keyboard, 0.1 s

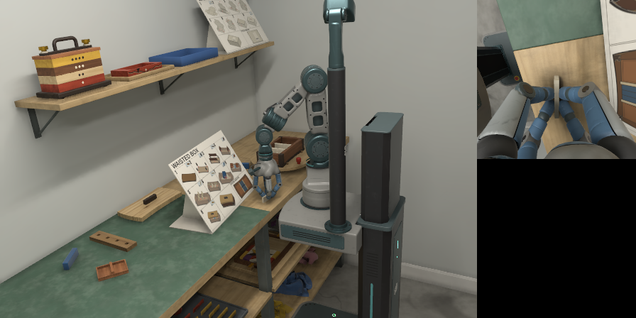R 53 791 1665, -1 100 0, -7 0 100, 14, tips 0 -16 157, 17 0 157, 0 17 158, -15 0 158. Base. Camera 817, -3 35 94, 100 9 0

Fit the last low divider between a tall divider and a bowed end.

> x14 thumb 0 1 0 index -1 0 -1 middle 0 -1 -1 ring 1 0 -1
